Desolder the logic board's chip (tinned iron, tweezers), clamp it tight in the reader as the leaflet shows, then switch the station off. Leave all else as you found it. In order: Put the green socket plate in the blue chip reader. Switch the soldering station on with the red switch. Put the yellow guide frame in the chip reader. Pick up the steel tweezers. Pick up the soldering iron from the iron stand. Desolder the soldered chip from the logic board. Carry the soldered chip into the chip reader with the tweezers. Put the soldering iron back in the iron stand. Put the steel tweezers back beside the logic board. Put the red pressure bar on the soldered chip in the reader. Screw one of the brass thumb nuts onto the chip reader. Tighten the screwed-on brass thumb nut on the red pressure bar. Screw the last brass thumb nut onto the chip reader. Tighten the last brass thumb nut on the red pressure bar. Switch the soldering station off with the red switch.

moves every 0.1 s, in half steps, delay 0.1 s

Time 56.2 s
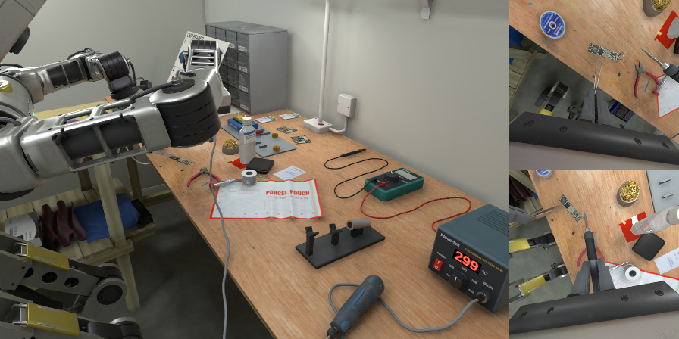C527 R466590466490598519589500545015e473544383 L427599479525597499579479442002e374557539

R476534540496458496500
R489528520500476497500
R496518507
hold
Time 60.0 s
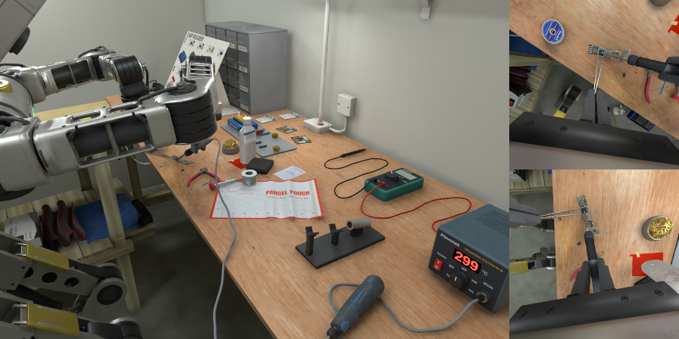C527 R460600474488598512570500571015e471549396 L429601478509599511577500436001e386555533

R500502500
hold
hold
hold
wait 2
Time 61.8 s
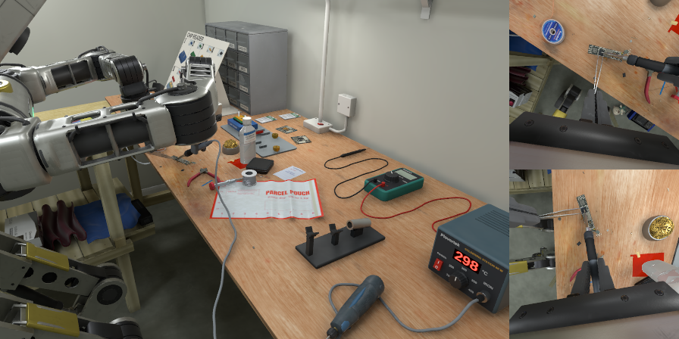C527 R460601474488598512570500571015e471549396 L429601478509599511577500436001e386555533

hold
hold
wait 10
R501502499
hold
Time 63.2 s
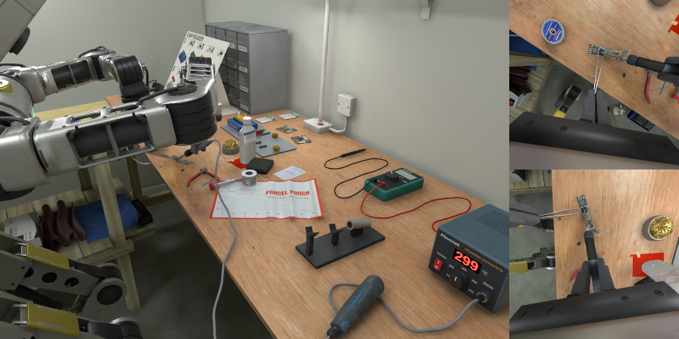C527 R460601474488598512570500571015e471549396 L429601478509599511577500436001e386555533

hold
hold
hold
hold
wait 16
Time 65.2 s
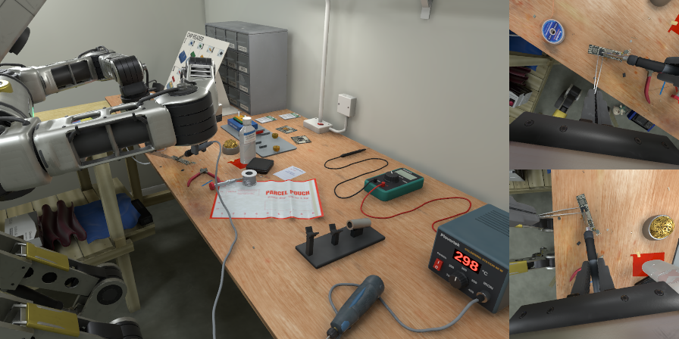C527 R460601474488598512570500571015e471549395 L429601478509599511577500436001e386555533

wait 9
R500500500
hold
hold
hold
hold
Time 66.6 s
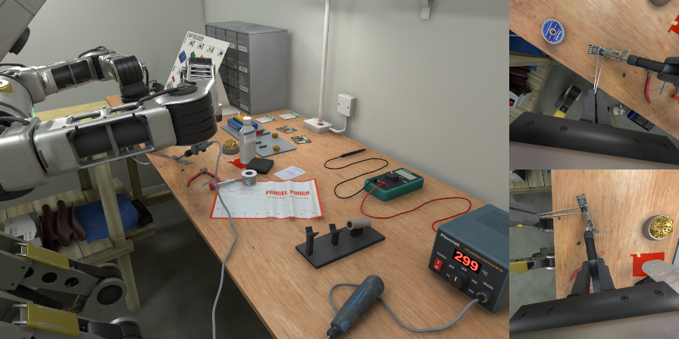C527 R460601474488598512570500571015e471549395 L429601478509599511577500436001e386555533

hold
hold
hold
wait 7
R500502500
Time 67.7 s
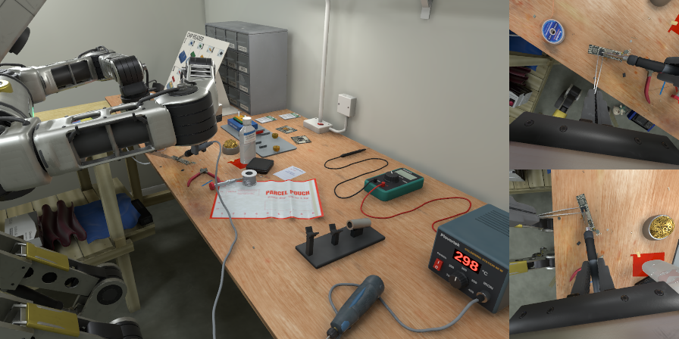C527 R460601474488598512570500571015e471549395 L429601478509599511577500436001e386555533

hold
hold
hold
R501496499
R504492496
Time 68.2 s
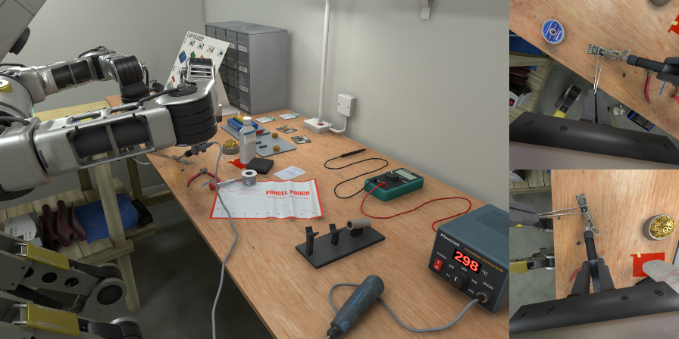C527 R460601474488598512570500571015e471549395 L429601478509599511577500436001e386555533

R508486491
R514480485 L500498500
R521472481 L500496500
R523468478 L500494500
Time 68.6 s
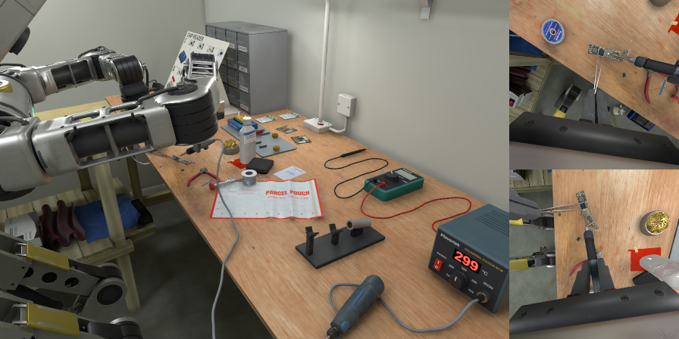C527 R463598472488598512570500571015e472548393 L429601478509599511577500436001e386555533

R519472480 L500490500e499490501
R514480485 L500486500e499488501
R507490493 L500486500e499490501
L500490500e500496500
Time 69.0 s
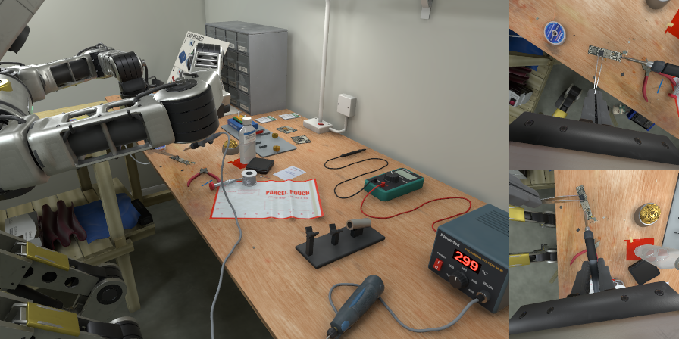C527 R467593468488598512570500571015e472545390 L429599478509599511577500436001e386553533

Le500496500
hold
hold
R500500500
